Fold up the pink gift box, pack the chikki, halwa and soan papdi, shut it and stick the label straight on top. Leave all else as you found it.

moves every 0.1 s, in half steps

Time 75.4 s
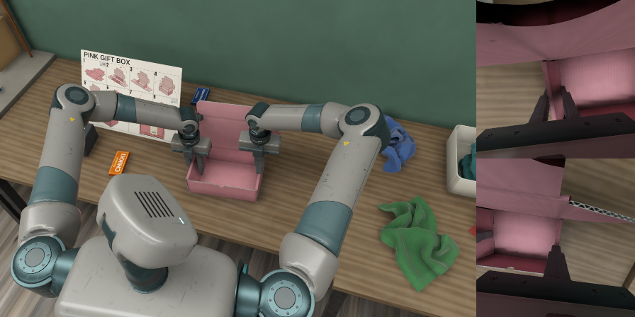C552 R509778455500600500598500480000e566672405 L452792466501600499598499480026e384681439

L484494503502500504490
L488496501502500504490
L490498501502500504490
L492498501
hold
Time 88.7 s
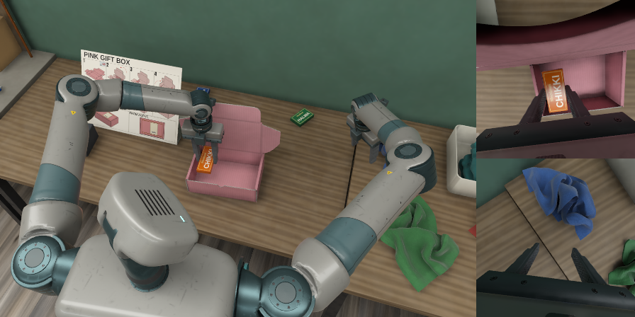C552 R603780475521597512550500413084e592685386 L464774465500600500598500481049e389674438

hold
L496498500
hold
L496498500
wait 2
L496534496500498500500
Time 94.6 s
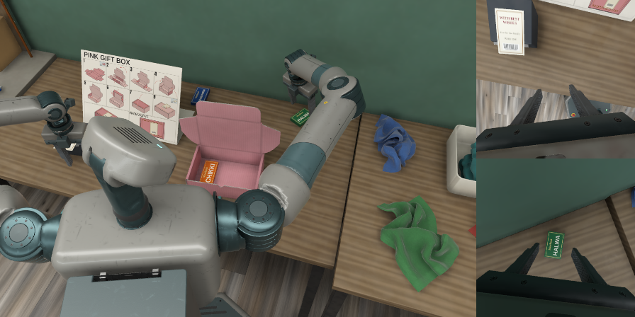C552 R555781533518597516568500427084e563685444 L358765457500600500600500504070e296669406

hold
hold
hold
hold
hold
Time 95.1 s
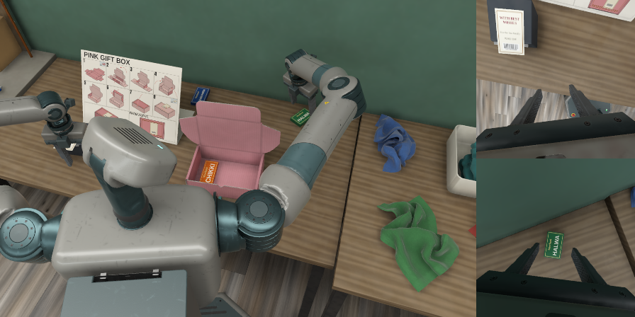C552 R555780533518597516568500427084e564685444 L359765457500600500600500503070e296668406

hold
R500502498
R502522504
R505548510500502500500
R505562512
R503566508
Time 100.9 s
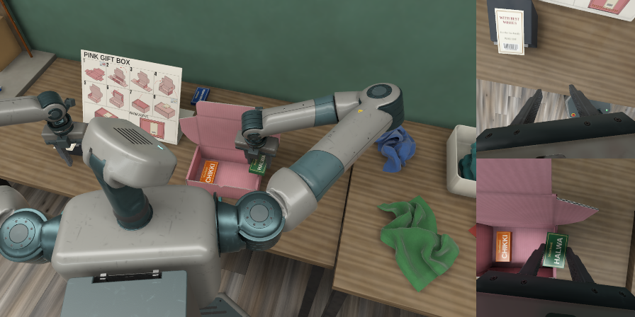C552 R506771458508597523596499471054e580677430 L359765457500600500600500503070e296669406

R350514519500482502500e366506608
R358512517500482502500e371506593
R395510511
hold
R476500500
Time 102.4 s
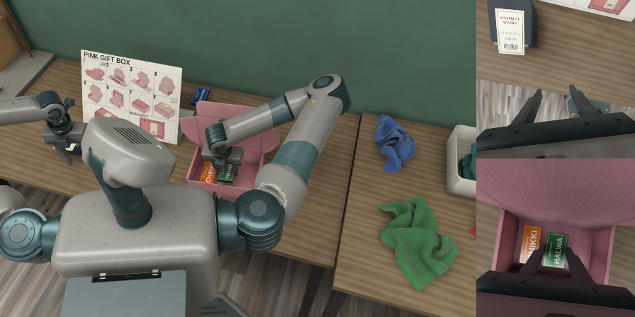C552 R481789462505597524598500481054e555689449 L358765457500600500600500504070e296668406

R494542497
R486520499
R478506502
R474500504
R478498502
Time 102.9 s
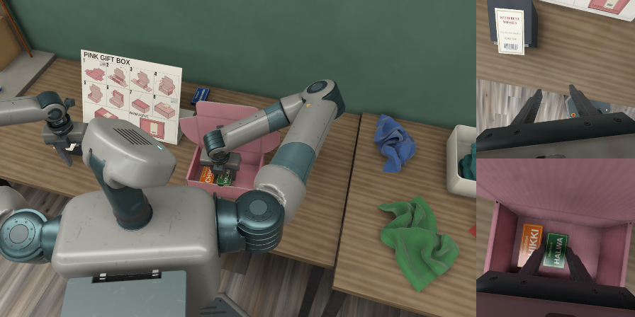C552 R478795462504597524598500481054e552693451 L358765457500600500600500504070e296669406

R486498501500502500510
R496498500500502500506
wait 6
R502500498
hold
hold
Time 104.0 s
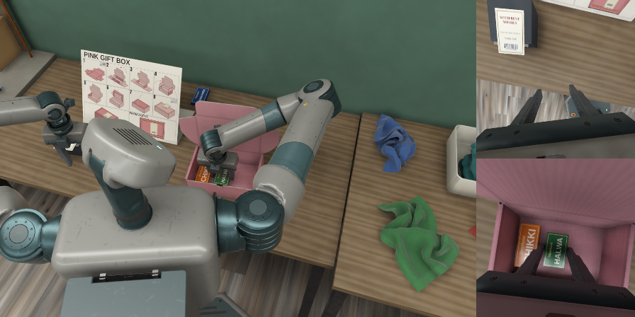C552 R476795462505597524598500480060e550694451 L358765457500600500600500504070e296669406

R502452498
R504406498e512432495 Le502500504
R512368499e529404487
R531362495498502500500e545402474
R567392492496504500500e581422453
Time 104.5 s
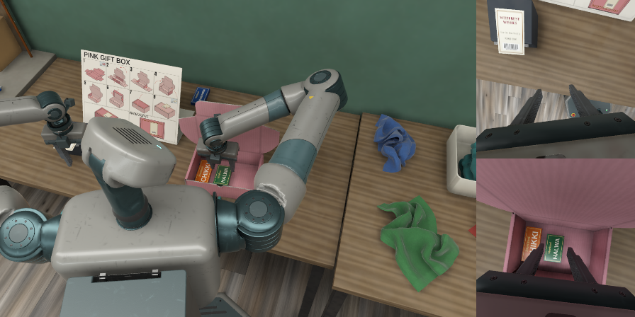C552 R478779462505597524598500480060e554682450 L358765457500600500600500503070e296669406

R605426489494506501500e613448428
R634458486492508501500e631472409
R650476485492510503496e638488392
R654484486492512503500e635498382
R654486484492512503496e628504373
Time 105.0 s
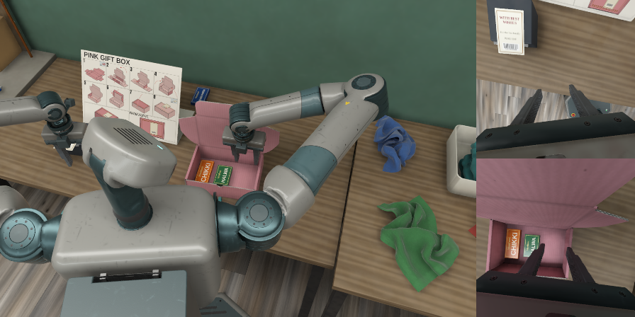C552 R501769460504598519597501475056e577675432 L359765457500600500600500503070e296669406

R654488484492512501496e618508368
R654488484492510501496e609514363
R654486490492510501496e595518364
R651484500492512501496e575518378
R634482532492512501496e550510414
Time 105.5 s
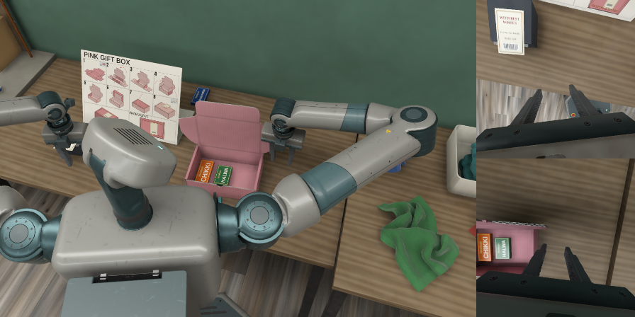C552 R531767458503599514595501468047e598678405 L359765457500600500600500504070e296669406

R610480568492512503496
R577486605492512503496
R545494629490512501496
R506510637492512501496e436486607
R476526636492512501496e418492625
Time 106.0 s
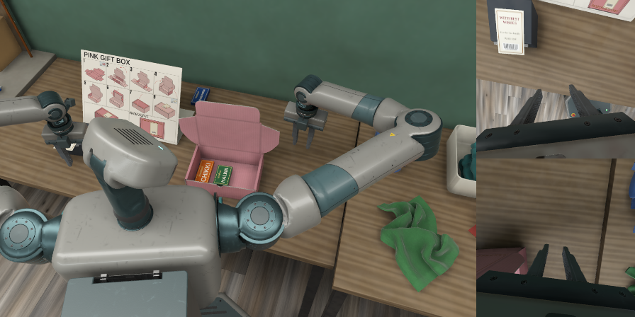C552 R546765476502600506592501460036e597677407 L359765457500600500600500504070e296669406

R454536634494510501496e406500630
R444544631494510501495e394512633
R440546633494510501500e384522630
R440546625496510502500e387530614
R454534592498508502500e410526586
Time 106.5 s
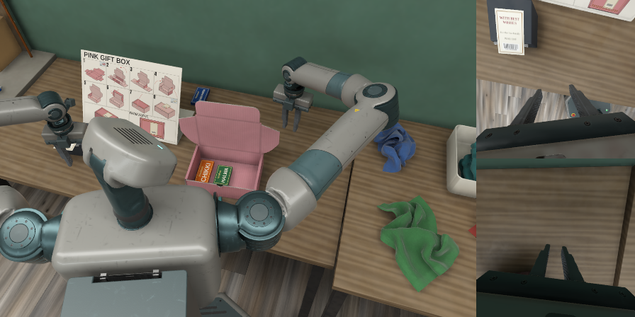C552 R538773502500600500589500454030e579679431 L359765457500600500600500503070e296669406

Re448520547
R486508521
hold
hold
hold
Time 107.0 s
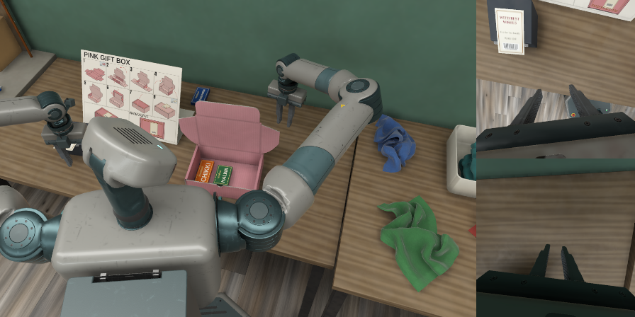C552 R534776509500600500588500452030e573681437 L359765457500600500600500503070e296669406

hold
hold
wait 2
R500496498
hold
hold
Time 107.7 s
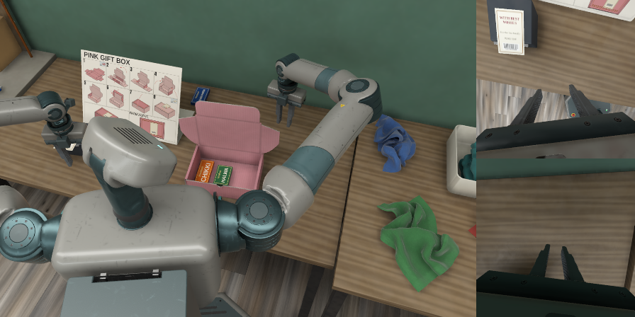C552 R534776509500600501588500452030e573681437 L359765457500600500600500503070e296669406

B503501504
B512502515
B524505530
B536508544
R493504505498500498500 B543511554
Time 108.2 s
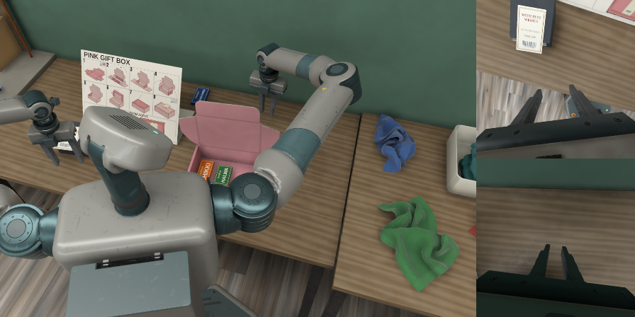C552 R514776527499600501592501461030e562681455 L344764459500600500599500513070e289669403

B546512558
B544511556
B538509548
B528506537
B516504521
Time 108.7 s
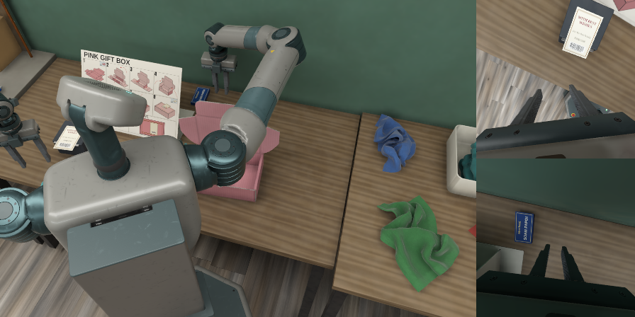C552 R472776555501600500597499477030e530681494 L317765459500600500595500530070e271669393

hold
hold
hold
hold
hold
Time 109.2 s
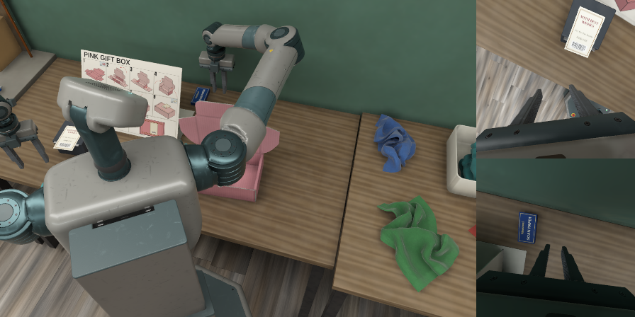C552 R472776555500600500597500477030e528681497 L317764458500600500595500530070e271669392

hold
hold
hold
R502496496
hold
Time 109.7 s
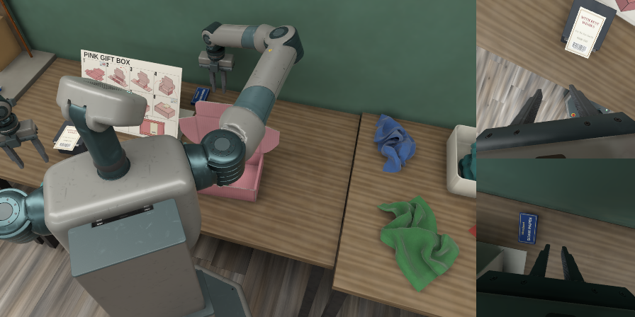C552 R472776555500600500597500477030e528681497 L317765458500600500595500530070e270669392

hold
R482524516500500500540
R463548533500502500540
R446566545500502500540
R435568548500502500522
R430554542
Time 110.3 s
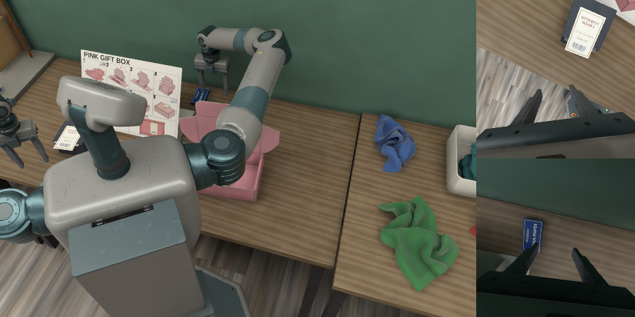C552 R465784561500600500597500477087e518687501 L317765458500600500595500530070e271669393

R425536535
R423520529
R426510523e408522516
R444504515
hold
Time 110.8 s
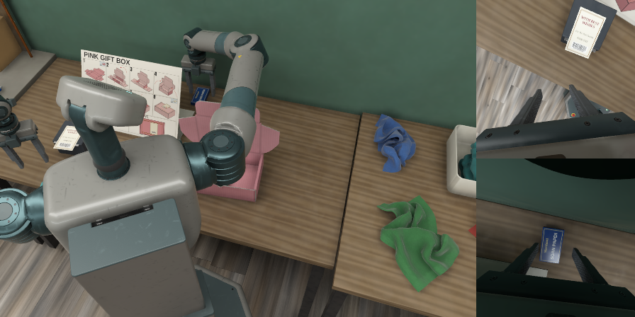C552 R451790568500600500597500476087e501693505 L317765458500600500595500530070e270669392

hold
hold
hold
hold
R500510500
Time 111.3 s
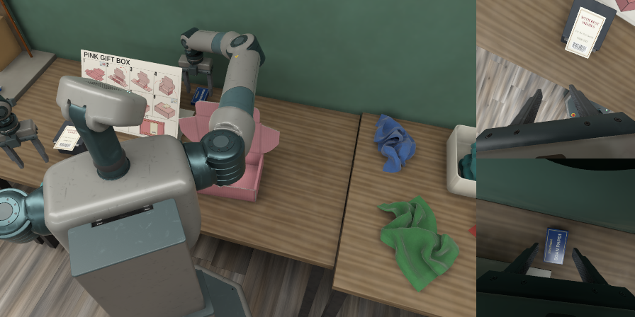C552 R450790568500600500597500477087e500693505 L317765458500600500595500530070e270669392

R500524500
R500536500
R500538500
R500528500
hold
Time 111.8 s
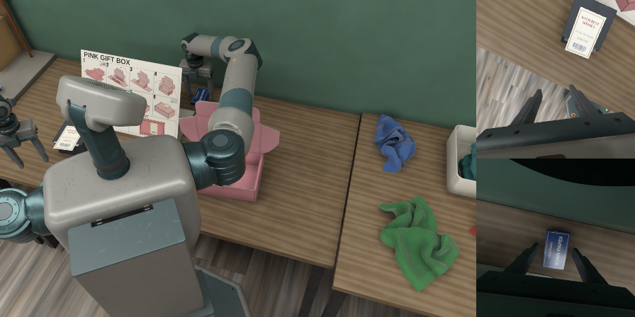C552 R449796569500600500597500477087e498697505 L317765458500600500595500530070e270669392

hold
R500500498500500500496
hold
R500498498500500500496
hold
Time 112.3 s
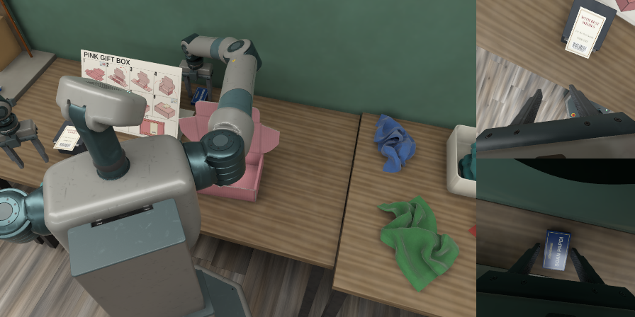C552 R449796569500600500597500477079e497698505 L317765458500600500595500530070e270669392

R502498498500500500496
hold
R502498498500500500496
hold
R502496498500500500496
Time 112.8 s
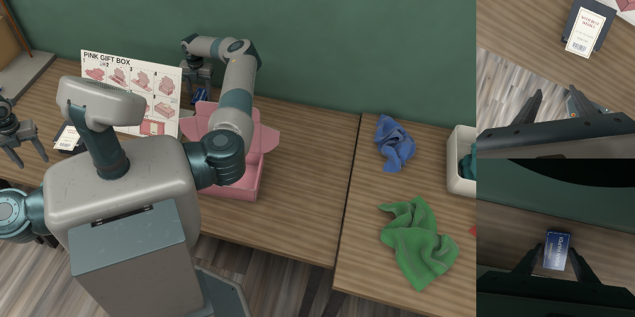C552 R449796569500600500597500477067e497698505 L317765458500600500595500530070e270669392

hold
R502496498500500500496
hold
R500498498500500500496
hold
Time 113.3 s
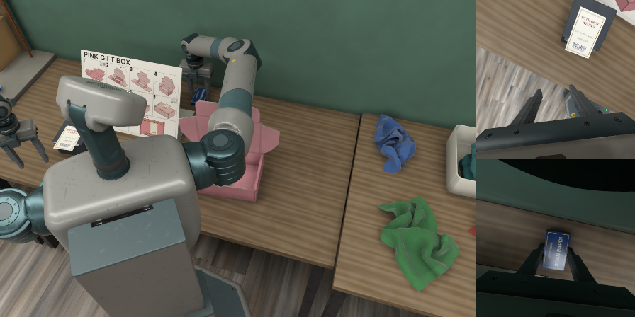C552 R449796569500600500597500477059e497698505 L317765458500600500595500530070e270669392

R500498496500500500496
hold
R502498496502500500496
R502498498
R502498498500500500496
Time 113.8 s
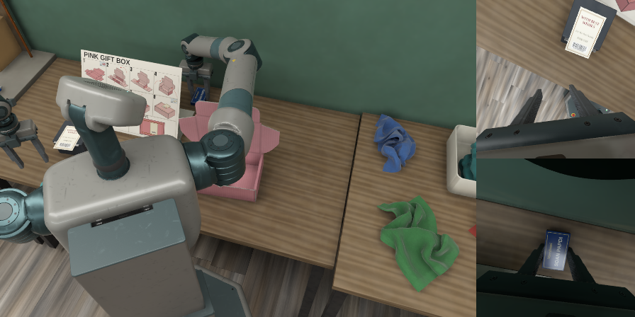C552 R449796569500600500597500477057e497697505 L317765458500600500595500530070e270669392

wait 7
R502498496
hold
hold
R502498498
hold
hold
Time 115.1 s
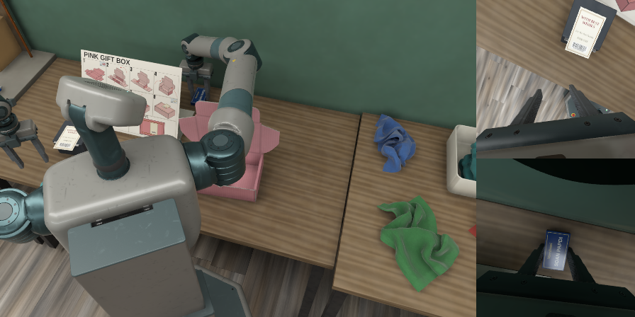C552 R449796569500600499597500477057e497698505 L317765458500600500595500530070e270669392

R506478497
R513460493
R537452485e543462496
R562456476
R585452466
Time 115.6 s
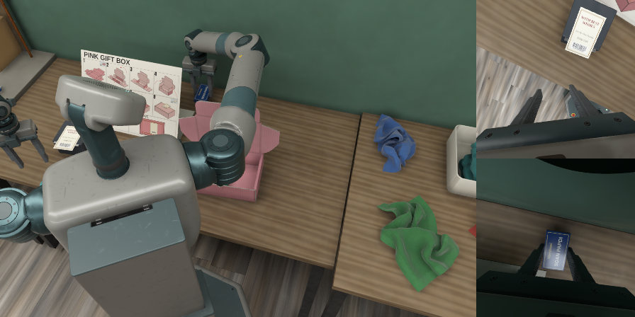C552 R455790567500600500597500477057e503693504 L317765458500600500595500530070e270668392

R594440460
R588416456
R576400457
R551416466
hold
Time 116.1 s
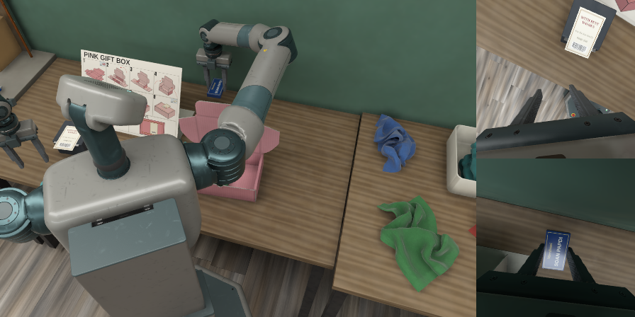C552 R470775559500600500597500477057e523683499 L317765458500600500595500530070e270668393

hold
R504492496
R502496498
hold
B499500499
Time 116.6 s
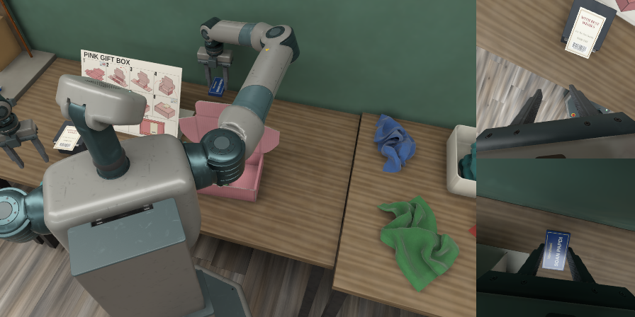C552 R471774559500600499597500477057e525681498 L317765458500600500595500530070e270668393

B494499493
B485497480
B473495464
R507494495502502502500 B461494451
B452494440
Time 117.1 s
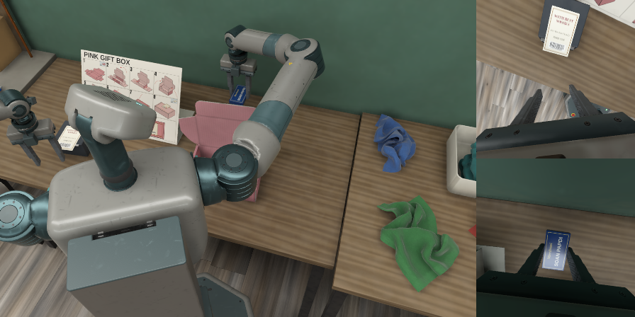C552 R498774542501600499594499465057e542681480 L334765460500600500598500519070e278668398

B446493431
B442493425
B441493423
B442493425
B445493429
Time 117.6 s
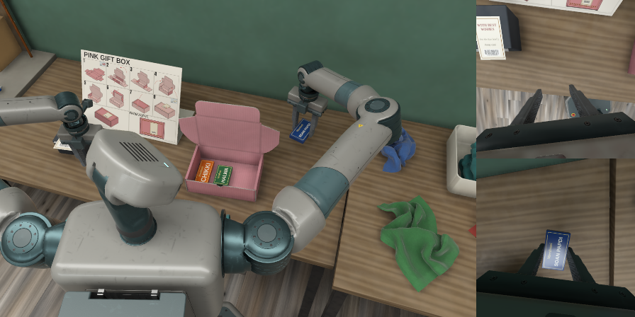C552 R555774490500600500581500441057e580681420 L375764454500600500600500492070e304668410

B451494436
B459495446
B469495459
B480496474
B492498488
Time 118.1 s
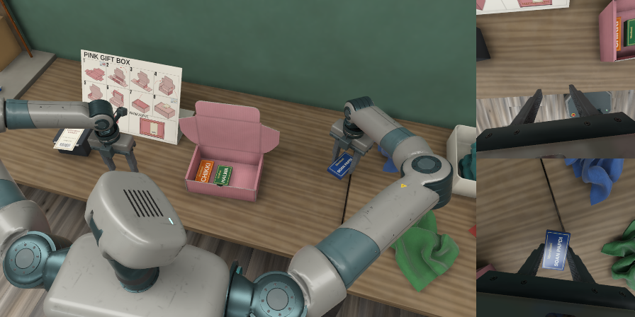C552 R581774454500600500571501430057e596682376 L397764446500600500597500477070e323668414

hold
hold
hold
hold
R501494492
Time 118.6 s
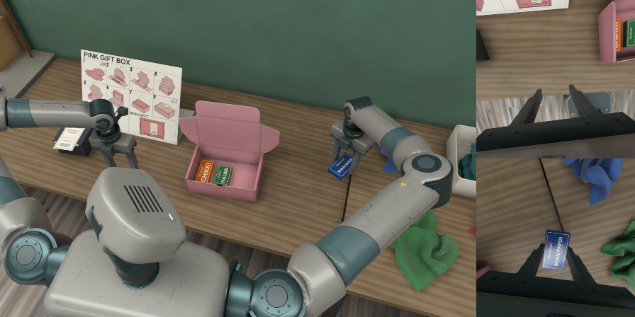C552 R580774455500600500571500430057e596681374 L397765447500600500597500477070e324668415

hold
hold
hold
hold
hold
